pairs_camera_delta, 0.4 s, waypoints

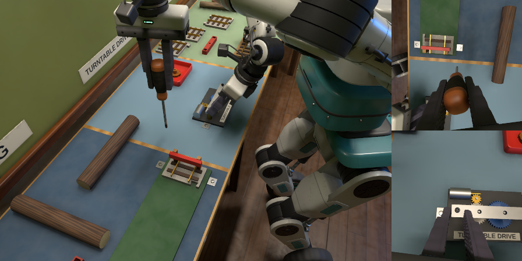R 55 -67 879, -42 44 79, 46 -65 60, 22. L -77 -106 647, 2 68 73, -99 -11 12, 29. Base. Camera 1455, -2 -68 -73

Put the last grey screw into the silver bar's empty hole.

R: position x=+0 y=-23 z=-18 rotation rx=+2.1 ry=-1.8 rz=-7.1 grip=+18 | L: position x=+0 y=+0 z=+0 grip=-29 | base forward=+0 left=+0 turn_left=+0.0
